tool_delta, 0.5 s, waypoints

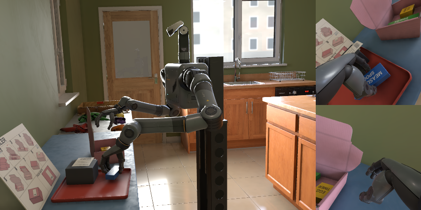R -352 421 1842, -24 86 -46, -93 -34 -16, 52, tips 17 12 124, 27 81 125, 6 81 125, -16 81 121. L -221 511 1324, 1 100 0, 96 -1 -28, 37, tips 17 -16 124, 26 -69 125, 6 -69 124, -14 -68 121. Base. Camera 1351, -1 16 99, 100 4 0

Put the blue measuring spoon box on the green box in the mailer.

R500500500500500500499t500500500i500499500m500500500r500500500 L578465437500500532485t501479496i499512497m500507498r500503499 B500500500
